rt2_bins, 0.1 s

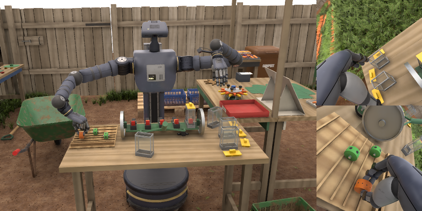R 489 -470 48, 0 0 -100, 3 100 0, 17, tips 15 29 124, 24 61 125, 7 62 125, -10 40 60, -21 40 54. L 466 320 315, 0 1 -100, -100 4 0, 96, tips 15 12 123, 21 -106 124, 4 -106 125, -13 -107 122, -28 -104 102. Base. Camera 2091 -179 750, -94 9 -33, 10 99 -1

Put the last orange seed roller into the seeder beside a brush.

0 128 134 141 128 128 128 249 128 128 128 128 128 128 128 128 128 128 128 126 128 129 127 128 128 128 128 128 128 0 128 128 128 128 128 128 128 128 128 128 128 128 128 128 128 128 128 128
